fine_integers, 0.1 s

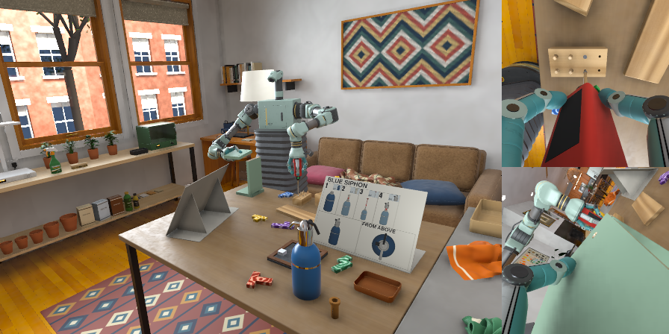R 484 -81 245, 18 98 0, 0 0 -100, 9, tips 0 -20 145, 2 8 145, -7 7 142. L 557 327 181, 0 2 -100, 94 34 1, 39, tips 0 24 145, 21 -19 145, -28 -6 145. Base. Camera 2244 937 705, -85 -46 -26, -46 89 -7
48431,-8102,24536,-15623,1426,-1398,908,0,-1978,14485,157,752,14455,-746,689,14228,55726,32718,18108,-17967,-25614,-325,3856,0,2427,14474,2073,-1946,14478,-2841,-647,14485,0,0,0

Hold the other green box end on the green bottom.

48365,-8137,24592,-15632,1424,-1402,4522,0,1824,11884,-3540,-2046,9157,2817,-1621,10095,55648,32677,19878,-17978,-25616,-330,2369,-100,-1269,12071,-2219,975,10478,2262,1349,10087,-6,0,-4
